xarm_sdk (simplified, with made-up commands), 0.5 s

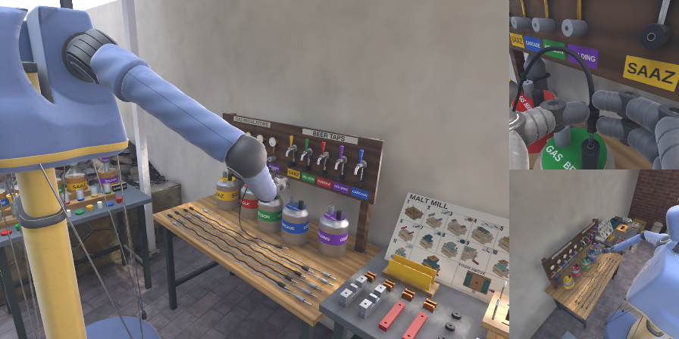R 867 -235 285, 74 65 -19, 66 -75 -1, 4, tips 0 -17 160, 15 7 161, -15 13 161. Base. Camera -210 -1355 845, 61 73 -31, 77 -63 2
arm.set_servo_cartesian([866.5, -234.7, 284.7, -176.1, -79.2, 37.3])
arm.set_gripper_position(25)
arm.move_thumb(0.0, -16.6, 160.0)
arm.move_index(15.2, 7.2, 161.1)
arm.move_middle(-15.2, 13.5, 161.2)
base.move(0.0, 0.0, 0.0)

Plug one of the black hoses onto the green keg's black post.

arm.set_servo_cartesian([865.7, -234.6, 276.0, -175.8, -79.2, 37.0])
arm.set_gripper_position(0)
arm.move_thumb(0.0, 3.4, 146.8)
arm.move_index(15.2, -9.0, 150.9)
arm.move_middle(-15.2, -2.5, 151.2)
base.move(-0.1, 0.0, 0.0)
